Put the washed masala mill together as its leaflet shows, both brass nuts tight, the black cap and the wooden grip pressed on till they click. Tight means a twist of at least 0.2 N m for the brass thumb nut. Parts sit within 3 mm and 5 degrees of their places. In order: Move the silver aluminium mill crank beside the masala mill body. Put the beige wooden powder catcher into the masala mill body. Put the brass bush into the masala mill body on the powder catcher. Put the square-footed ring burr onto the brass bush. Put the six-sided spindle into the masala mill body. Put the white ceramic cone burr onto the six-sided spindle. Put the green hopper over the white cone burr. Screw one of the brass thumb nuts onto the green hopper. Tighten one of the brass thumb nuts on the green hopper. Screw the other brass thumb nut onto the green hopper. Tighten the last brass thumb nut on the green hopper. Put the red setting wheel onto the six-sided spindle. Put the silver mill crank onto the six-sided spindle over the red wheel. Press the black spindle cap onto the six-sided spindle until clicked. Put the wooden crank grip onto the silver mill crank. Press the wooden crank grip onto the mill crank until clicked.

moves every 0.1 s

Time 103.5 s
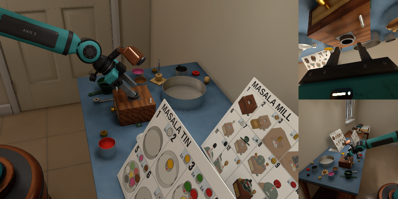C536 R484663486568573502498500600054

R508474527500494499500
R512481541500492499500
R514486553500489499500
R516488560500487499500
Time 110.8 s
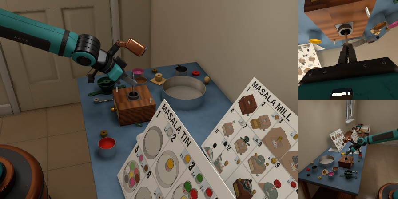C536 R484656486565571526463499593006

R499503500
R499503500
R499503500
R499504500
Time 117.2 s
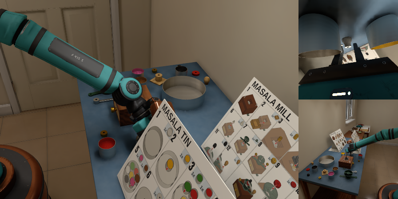C536 R514684430559568457558500581021

hold
hold
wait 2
R498487501
R497475504
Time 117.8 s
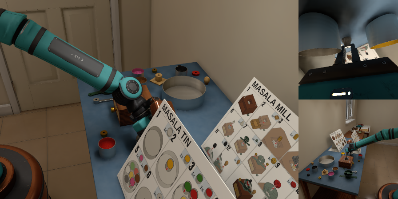C536 R514683430559568457558500581018

R492461513500498500500
R486455525500496501500
R480454537500494501500
R476455545500493501500
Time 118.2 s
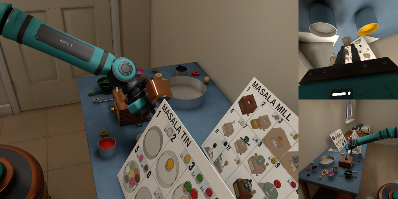C536 R509668440561569460554500584018

R474457549501493500500
R473458549501493500500
R472458549501493500500
R472459550500493500500
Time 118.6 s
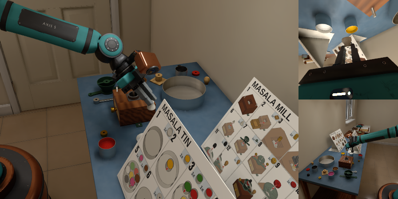C536 R500653457564569466547500588018

R472460551500494500500
R472461551500494500500
R473463549501494500500
R475466545501495500500
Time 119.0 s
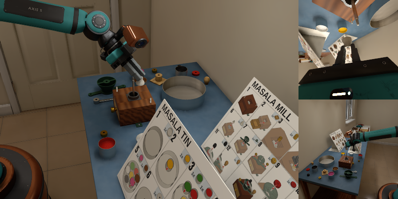C536 R490640475566569471541500591018

R478475538501496500500
R483486530500497500500
R489501519
R494511510500499500500
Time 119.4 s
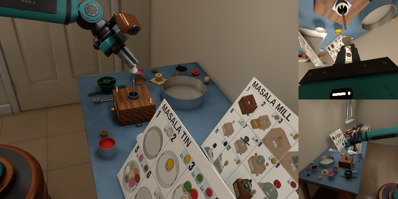C536 R485636484567569473538500593018

R497512504
hold
hold
hold
hold
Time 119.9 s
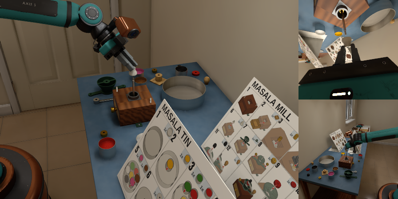C536 R484639485567569473537500593018

R499499500500498500500
R499501500500491500500
R500503500500483500500
R499504500500484500500
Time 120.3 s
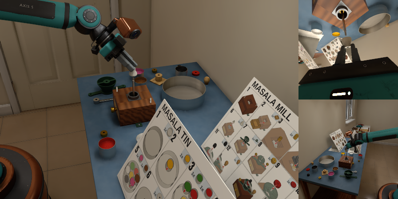C536 R485640485570569481525500597018

R499505500
R499505500
R499505500
R499505500
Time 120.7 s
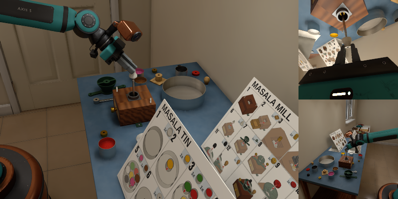C536 R485642485571569485521500598018

R499505500
R499506500
R499506500
R499505500
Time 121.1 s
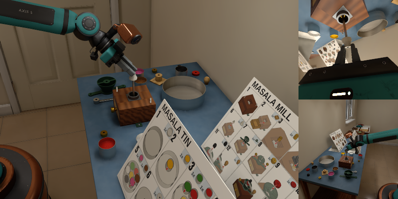C536 R485644485570569485521500598018

R499505500
R499504500
R499503500
R499502500
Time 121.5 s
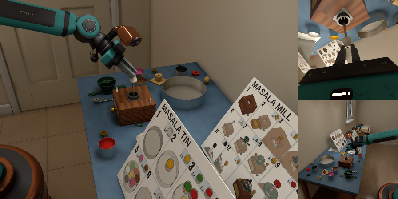C536 R485646485571569485521500598018

R499502499
R499502499
R499502500
R499501500
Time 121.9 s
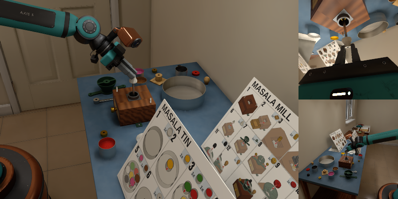C536 R485647485571569485521500598018

hold
hold
R499510500
R499522500
R499533500
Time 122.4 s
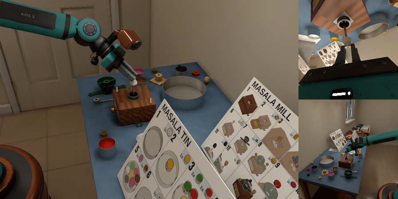C536 R485651485570569485521500598018

R499534500
R498531499
R498525499
R498518499
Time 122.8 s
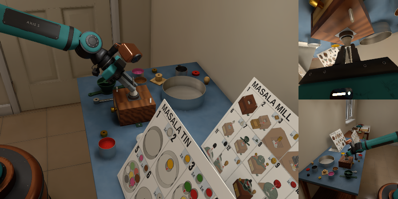C536 R484662485571569485521500598018

R499511500
R499506500
hold
hold
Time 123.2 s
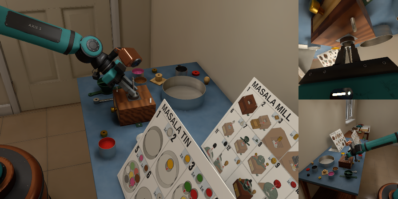C536 R484665485571569485521500598018

R499499500
hold
hold
hold
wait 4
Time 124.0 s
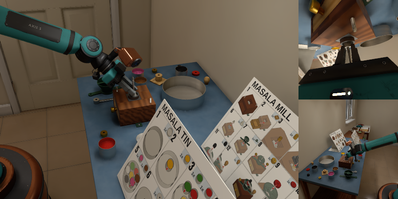C536 R484665485571569485521500598018

R499499500500500500510
hold
hold
hold
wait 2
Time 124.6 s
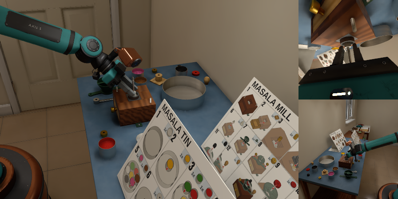C536 R484665485571569485521500598028

R492492501500500500540
R484485503500500500540
R476477505500500500540
R474475507500499500536
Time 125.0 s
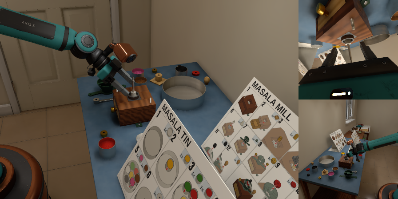C536 R479660486571569485521500598082

R474477510501496500500
R475483515501491501500
R477490520501486501500
R479496525500482502500
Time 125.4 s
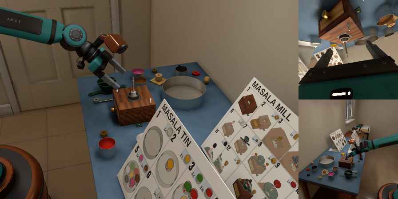C536 R471655492571570493509500600104

R480500526500480502500
R480502527500480502500
R480502526500480502500
R481503525500481502500
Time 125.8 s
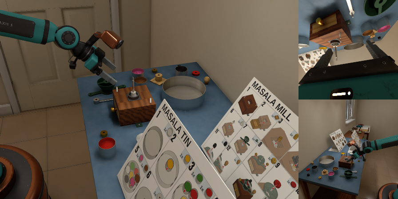C536 R464656501569572510485501599104

R481504524500481502500
R481505524500481502500
R481507524500481502500
R481509524500481502500
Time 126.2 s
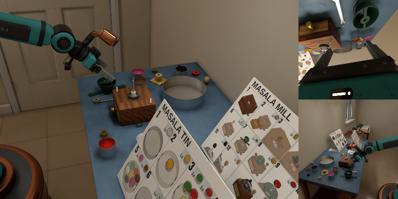C536 R457658510563573525463501593104

R481511524500481502500
R480512524500480502500
R482514523500481501500
R484516522500483501500
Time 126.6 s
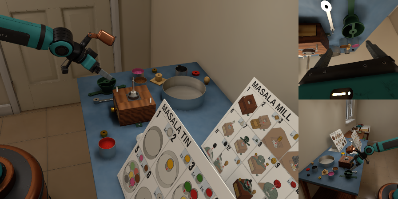C536 R451663518555575538443500582104

R491519518499488501500
R496520513499492501500
R500514507
hold
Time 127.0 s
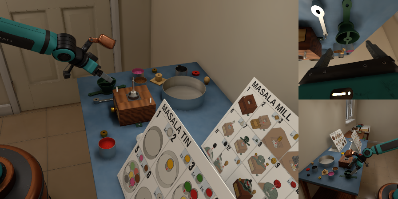C536 R450670523550576542435500576104

R499500500
hold
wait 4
R503509503
R507519507
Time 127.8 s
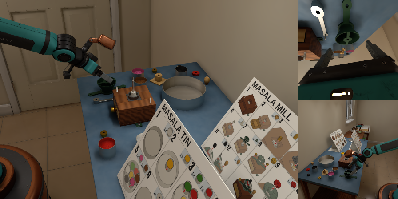C536 R450670523550575542435500576104

R510527509
R508525508
R504516505
R501507502
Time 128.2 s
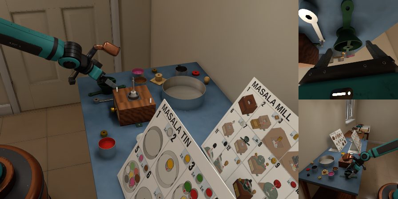C536 R453679526550576542435500576104

hold
hold
R499499500500500500460
R499499500500500500460
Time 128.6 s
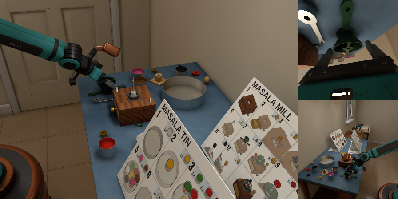C536 R453680526550576542435500576091

R499499500500500500460
R499498499500500500490
R500498499500500500490
R500498499501500500490
hold
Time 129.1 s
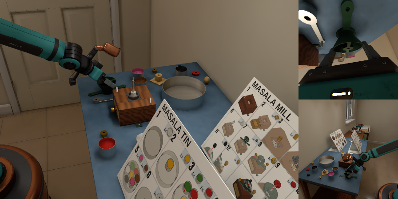C536 R453680526550576542435500576083

R499499500
R499499500500500500500
hold
hold
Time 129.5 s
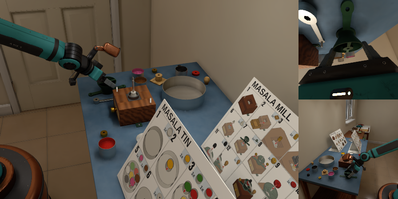C536 R453680526550575543435500576083

hold
R497488498
R497477496500501500500
R501464490500505500500
R506457484500509499500
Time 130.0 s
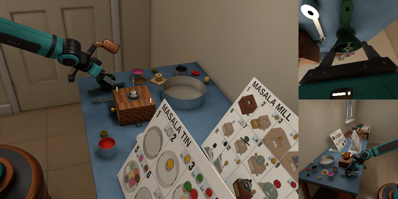C536 R453674525550576542436500577083

R515456479500514499500
R520458476500516499500
R524460474501519499500
R525460472501520499500
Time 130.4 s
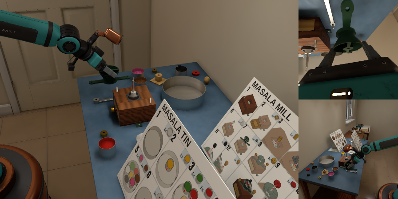C536 R459660517557575532451500587083

R525459470500521499500
R527457469500522499500
R529456467500524499500
R529456466500525499500
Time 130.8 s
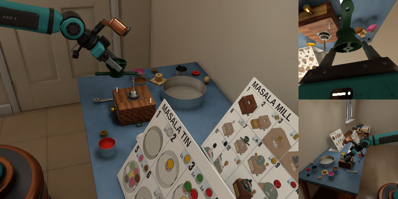C536 R469645506564575516476499597083

R529457465499525499500
R528459465499524499500
R526463466499523499500
R523469468500521500500
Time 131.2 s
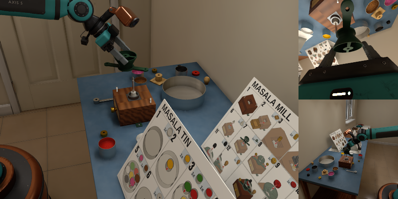C536 R479632494566575496506500600083

R517479472500518500500
R513491478500514500500
R507503486499509500500
R504511493
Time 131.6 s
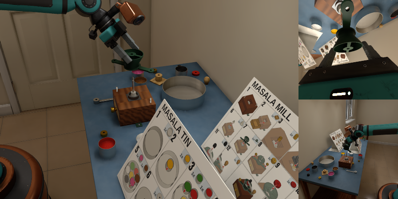C536 R484627486564575484524500597083

R501511498500502500500
hold
R498500500
hold
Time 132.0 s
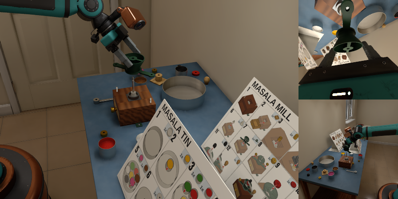C536 R485630485564575483526500597083

hold
R499508500
R499518500
R499530500
